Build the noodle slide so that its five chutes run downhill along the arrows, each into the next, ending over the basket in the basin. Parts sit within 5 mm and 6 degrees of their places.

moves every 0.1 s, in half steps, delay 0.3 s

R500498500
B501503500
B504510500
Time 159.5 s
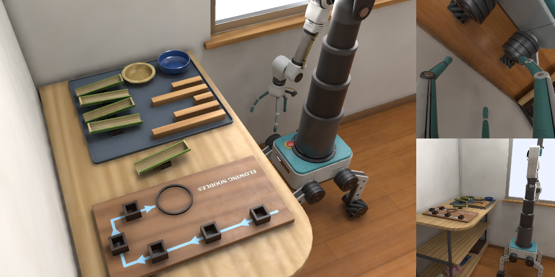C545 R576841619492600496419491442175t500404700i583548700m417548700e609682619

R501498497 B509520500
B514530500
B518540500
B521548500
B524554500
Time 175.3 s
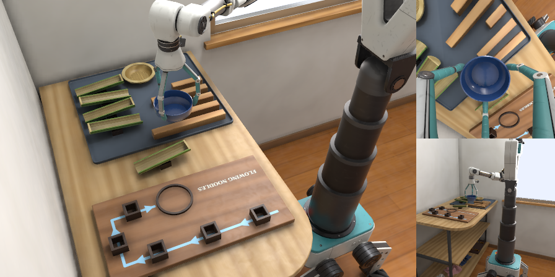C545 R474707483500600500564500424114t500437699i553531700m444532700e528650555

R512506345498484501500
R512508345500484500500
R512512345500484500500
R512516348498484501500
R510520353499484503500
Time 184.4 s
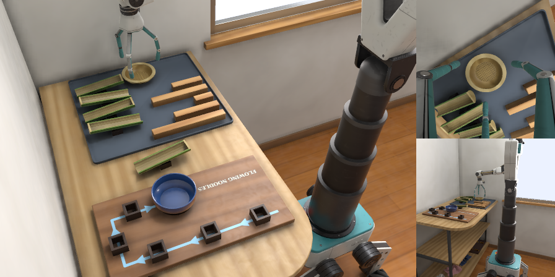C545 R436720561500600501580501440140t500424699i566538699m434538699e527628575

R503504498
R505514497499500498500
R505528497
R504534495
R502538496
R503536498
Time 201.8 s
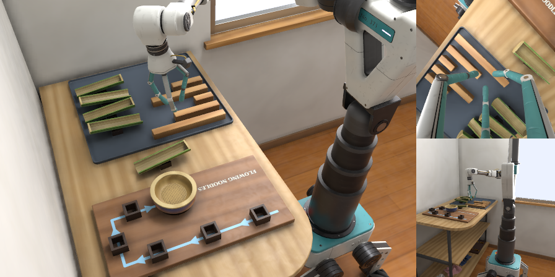C545 R473710495515599505417516447039t500474700i522513699m478513700e511643570

R499508562512550500500
R499508562512550500500
R498508560512550500500
R500508559512550500500
R501508561513550501500
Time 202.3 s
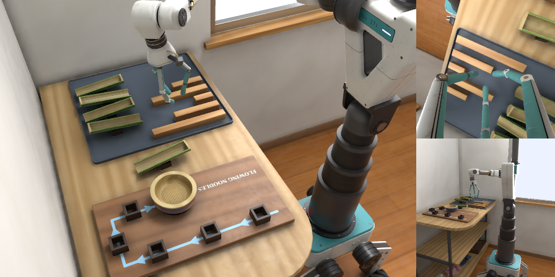C545 R473712508518598506404519479039t500474700i522513699m478513700e516641577

R501510561513550501500
R499510562513550501500
R498510560513550501500
R498512560513550501500
R500512559513550501500
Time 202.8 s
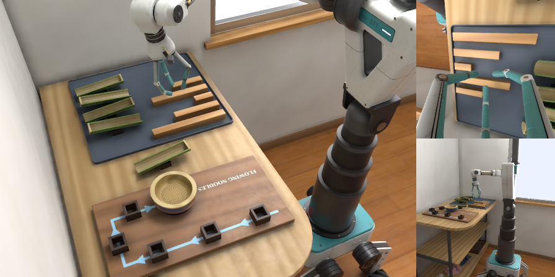C545 R472714520520598508403519514039t500474700i522513699m478513700e521639582

R500514559513548501500
R499514562513544501500
R499518562512538500500
R499520558510528501500
R501520549506518501500
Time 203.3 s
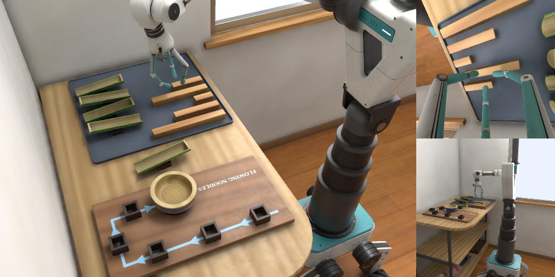C545 R472717532523597509413516547039t500474700i522513699m478513700e525638586

R502514532
R501508521
hold
hold
hold
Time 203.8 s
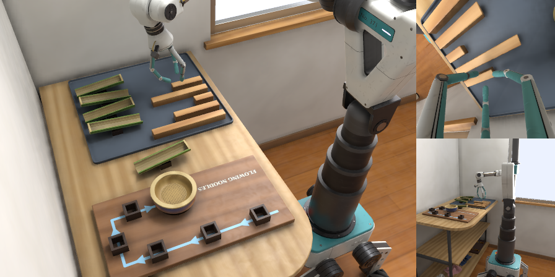C545 R472721542524597509422513561039t500474700i522513699m478513700e528637589

hold
R503508498
R502518496
R502530496
R501536497
R502538499503500501500
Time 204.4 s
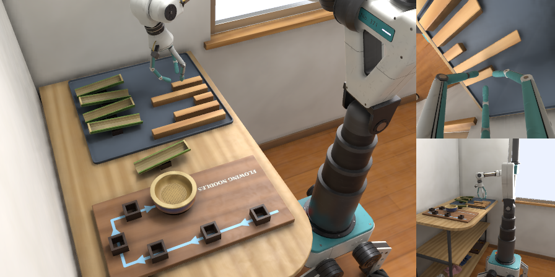C545 R471723543524597510422513561039t500474700i522513699m478513700e528637589

R502536499
R502528499
R503518498
hold
hold
